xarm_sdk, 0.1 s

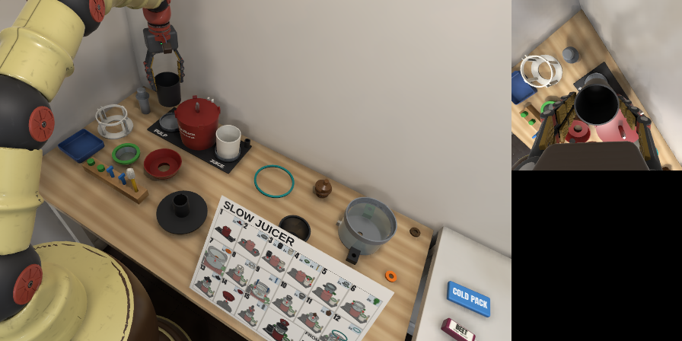R 784 203 206, 0 0 -100, 75 -66 0, 83. Base. Camera 8 -369 904, 61 17 -78, 37 -92 9
arm.set_servo_cartesian([783.7, 203.2, 205.6, -179.9, 0.2, 48.6])
arm.set_gripper_position(532)
base.move(0.0, 0.0, 0.0)

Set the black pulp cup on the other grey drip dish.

arm.set_servo_cartesian([781.3, 202.9, 163.7, -180.1, -0.1, 48.7])
arm.set_gripper_position(471)
base.move(0.2, 0.1, 0.0)
